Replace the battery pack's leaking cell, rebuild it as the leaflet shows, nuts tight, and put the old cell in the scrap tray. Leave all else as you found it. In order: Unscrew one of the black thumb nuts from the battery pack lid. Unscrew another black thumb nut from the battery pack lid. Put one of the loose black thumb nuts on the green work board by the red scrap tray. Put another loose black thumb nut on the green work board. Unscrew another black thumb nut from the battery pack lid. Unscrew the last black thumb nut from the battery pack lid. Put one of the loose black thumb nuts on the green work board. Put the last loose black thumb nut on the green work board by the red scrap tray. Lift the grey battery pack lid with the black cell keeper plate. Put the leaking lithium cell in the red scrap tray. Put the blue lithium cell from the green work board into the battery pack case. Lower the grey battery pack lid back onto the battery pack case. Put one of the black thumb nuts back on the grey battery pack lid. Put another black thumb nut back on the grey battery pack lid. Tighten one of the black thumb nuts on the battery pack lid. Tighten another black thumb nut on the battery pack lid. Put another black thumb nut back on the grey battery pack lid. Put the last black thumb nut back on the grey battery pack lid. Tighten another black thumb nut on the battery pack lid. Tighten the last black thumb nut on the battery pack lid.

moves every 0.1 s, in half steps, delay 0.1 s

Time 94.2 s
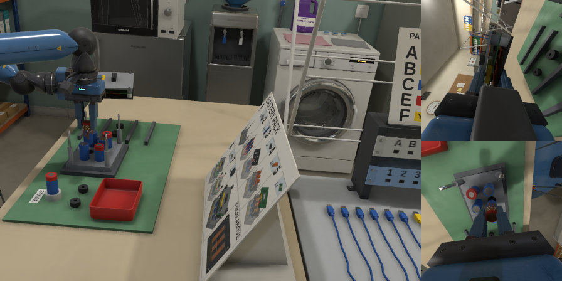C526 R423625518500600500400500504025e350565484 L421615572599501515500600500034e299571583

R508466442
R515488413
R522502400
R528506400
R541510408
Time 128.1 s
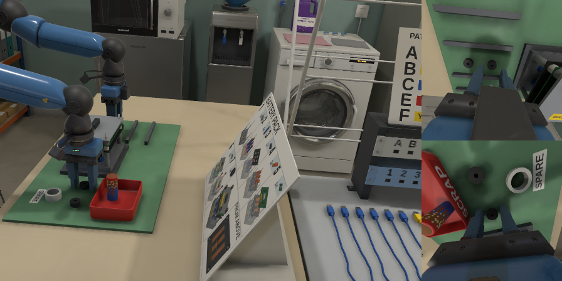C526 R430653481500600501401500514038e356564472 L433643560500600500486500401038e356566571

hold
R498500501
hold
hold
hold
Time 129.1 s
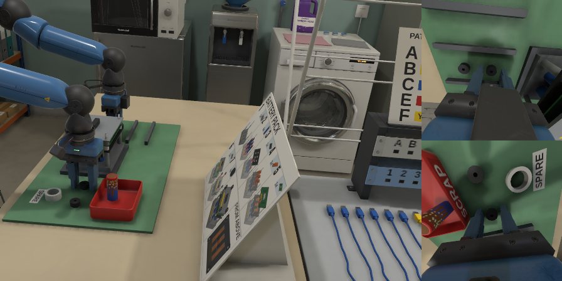C526 R430653481501600500401501514038e356564473 L433651560499600500486500401038e358565570

L498510501
R497498499 L498504501
hold
L500500500
R500500500500500500462 L500500500500500500462
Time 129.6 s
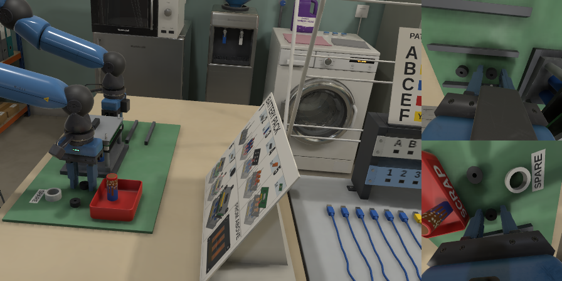C526 R429653481501600500401501514038e355565473 L433653560500600500486500401038e360565570

hold
hold
hold
hold
hold
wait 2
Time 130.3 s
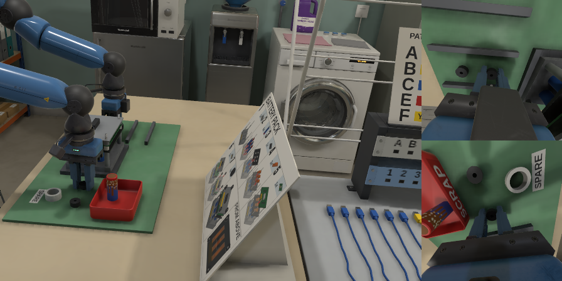C526 R429653481501600500401501514024e355564473 L433653560500600500486500401024e360565570

R500480500 L500478500
R500460500500496500500 L500456500500494500500
R498440501500474500500 L500436500500458500500
R498426501500450500500 L497420499500422500500
R499420503501438502500 L495412497500406500500
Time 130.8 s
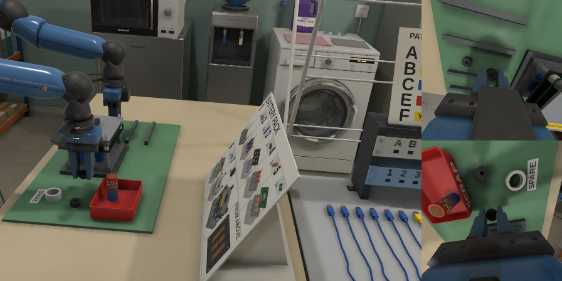C526 R430641481501600500400501495024e351567472 L433640560500600500517500401024e355567571

R502420506499436503500 L495414491500402500500
R509422516498436501500 L487420479498400501500
R516426528500436500500 L476428466498400501500
R523436543501436502500 L466444448501400502500
R528450554501436502500 L458460436501400502500
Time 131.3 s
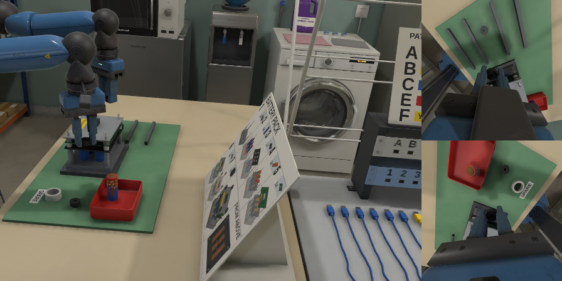C526 R432622486501600500418501443024e351566473 L429621554501600500585499447024e351568570

R529468556500436500500 L455474435498402501500
R528480552500436500500 L457486440498402501500
R520490542500436500500 L467492452498402501500
R513494527502438499500 L479494467500402500500
R508496516502438499500 L487498481500400500500
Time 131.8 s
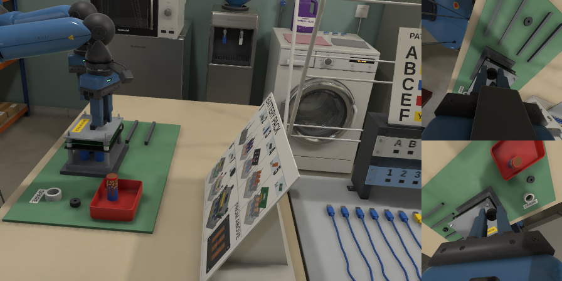C526 R439615499499600500471500404024e362560480 L418615538500600500589500545024e344570567

R505496509500440500500 L492498490500408500500
R504498505500464500500 L496498493498444501500
L496498495498480501500
hold
R500500500500500500500 L500500500
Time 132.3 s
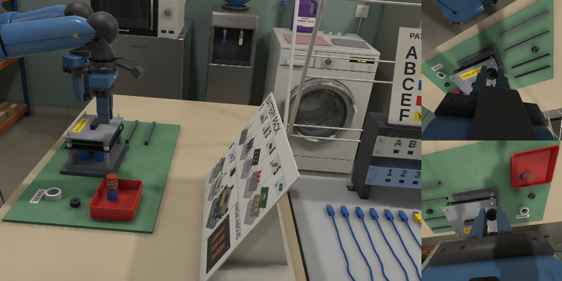C526 R440615501499600501499501400024e363559481 L417615536500600500561500580024e344570566

hold
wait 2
R500522500499500498500 L500522500
R500542500 L500542500
R499538498 L498538501
R502524499 L500524500
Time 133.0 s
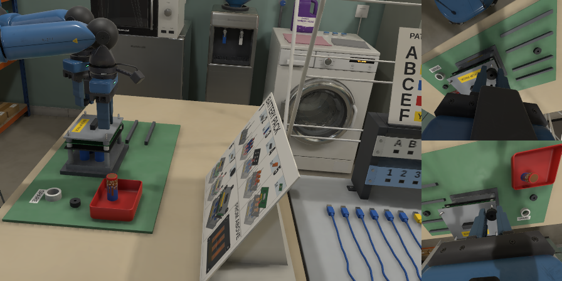C526 R440621501500600500499500400024e363560481 L417621536500600500561501579024e343570567

R500518500 L500518500
R500514500 L500516500
R498512501 L500512500
R500510500 L500510500
R500506500
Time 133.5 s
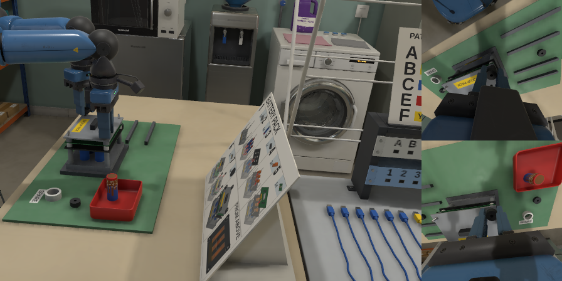C526 R440625501500600500499500400024e363559481 L417626536500600500561500579024e343570567

L500502500
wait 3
R500502500
R500504500
hold
hold
R500504500499546498500 L500502500500546500500
R500504500499590498500 L500502500500590500500
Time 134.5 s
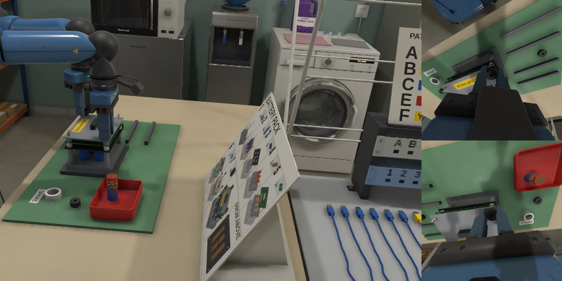C526 R440626501501600500485500401024e363559481 L417626536500600500571500570024e343570567

R500504500500606500500 L500502500500606500500
R500504500500610500500 L500502500500610500500
R500504500500610500500 L500502500500610500500
R501504502500608500500 L500502500500608500500
R501504502500608500500 L500502500500610500500
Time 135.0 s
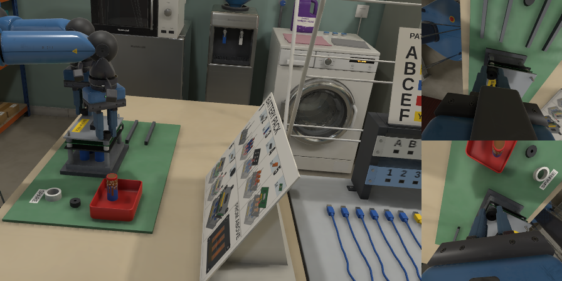C526 R440626500501600500413500451024e363559481 L417626536500600500599500487024e343570567

R501504502500610500500 L500502500500610500500
R503504501500610500500 L500502500500608500500
R503504501500610500500 L500502500500608500500
R503504501500608500500 L500502500500608500500
R503504501500610500500 L500502500500610500500
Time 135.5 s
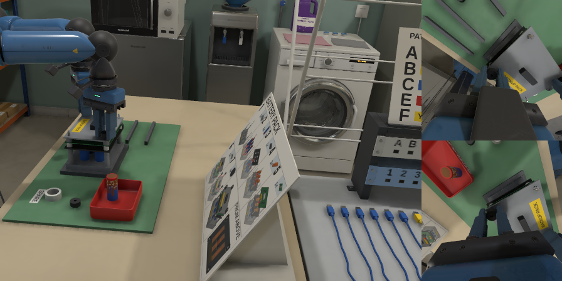C526 R440626500500600499419500558024e363559481 L417626536500600500530500405024e343570567

R503504501502610499500 L500502500500608500500
R504504501502610499500 L500502500500608500500
R504504501500610500500 L500502500500608500500
R504504501500608500500 L500502500500608500500
R504504501500608500500 L500502500500608500500
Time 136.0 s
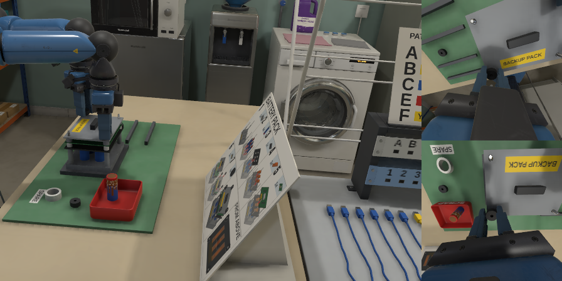C526 R440626501499600500508500600024e363559481 L417626536500600500433500425024e343570567

R504504501500610500500 L500502500500608500500
R504504501499610498500 L500502500500608500500
R504504499499610498500 L500502500500608500500
R504504499500610500500 L500502500500608500500
R504504499500610500500 L500502500500608500500
